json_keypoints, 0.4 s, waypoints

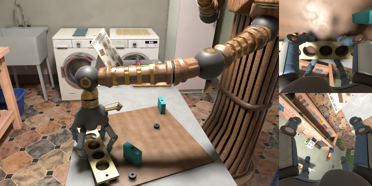R 774 -204 614, 57 3 -82, -1 100 3, 195, tips 0 -110 179, 109 0 179, 0 109 179, -109 0 179. L 891 397 35, 0 1 -100, -83 55 0, 105, tips 0 63 178, 62 2 178, -1 -61 178, -62 -1 178. Base. Camera 897 1077 611, -23 -85 -46, -97 25 3
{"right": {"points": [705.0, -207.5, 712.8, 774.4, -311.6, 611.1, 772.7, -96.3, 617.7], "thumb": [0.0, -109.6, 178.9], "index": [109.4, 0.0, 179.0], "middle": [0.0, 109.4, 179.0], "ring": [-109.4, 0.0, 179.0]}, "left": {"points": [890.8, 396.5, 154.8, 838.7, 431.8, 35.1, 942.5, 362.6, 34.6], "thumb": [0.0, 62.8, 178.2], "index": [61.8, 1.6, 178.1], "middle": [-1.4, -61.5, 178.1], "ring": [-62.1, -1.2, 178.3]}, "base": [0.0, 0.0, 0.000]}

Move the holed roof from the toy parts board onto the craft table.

{"left": {"points": [884.5, 386.1, 210.5, 838.7, 417.2, 90.7, 930.1, 356.2, 90.3], "thumb": [0.0, 50.5, 175.8], "index": [43.8, -2.9, 174.1], "middle": [3.5, -43.5, 174.1], "ring": [-43.2, 5.8, 174.3]}, "base": [0.0, -0.2, 0.000]}
